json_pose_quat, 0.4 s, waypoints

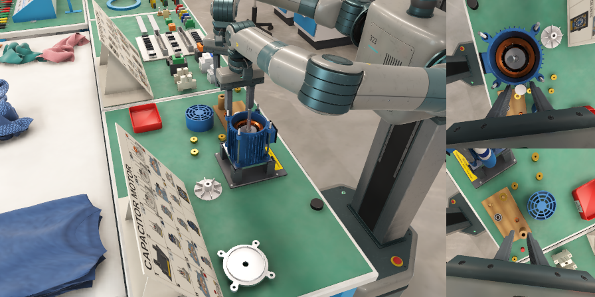R 517 -288 948, 0 1 -100, 79 -61 0, 35. L 542 -76 957, 0 0 -100, 100 0 0, 50. Base. Camera 878 769 1621, -24 -71 -66, -95 32 0
{"right": {"position": [0.517, -0.288, 0.948], "rotation": [0.003, -0.897, -0.442, 0.000], "gripper": 0.035}, "left": {"position": [0.542, -0.076, 0.957], "rotation": [0.000, -0.707, -0.708, 0.001], "gripper": 0.050}, "base": [0.000, 0.000, 0.000]}

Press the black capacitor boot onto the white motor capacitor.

{"right": {"position": [0.517, -0.289, 0.948]}, "left": {"position": [0.532, -0.055, 1.099], "rotation": [-0.002, -0.707, -0.708, 0.004]}}
